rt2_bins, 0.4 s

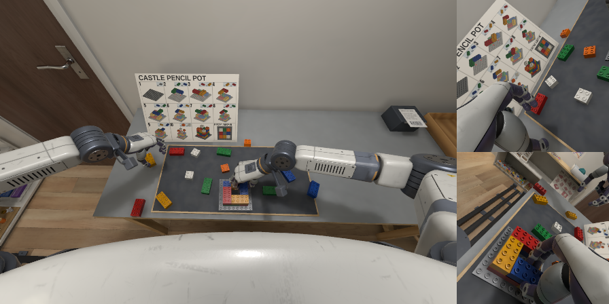R 366 -65 59, -2 1 -100, 2 100 1, 26, tips 16 26 124, 24 67 125, 7 67 125, -10 42 56, -22 42 51. L 451 260 141, 0 0 -100, -82 57 0, 54, tips 15 -12 125, 24 -81 126, 7 -82 125, -10 -40 66, -21 -39 59. Base. Head -1 58. Camera 119 -1 696, 53 -1 -85, -2 -100 0

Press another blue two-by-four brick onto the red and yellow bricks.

0 128 128 115 128 128 128 228 130 143 118 127 119 125 128 120 124 128 128 128 128 128 128 128 128 128 128 128 128 111 128 128 128 128 128 128 128 128 128 128 128 128 128 128 128 128 128 128 128 128
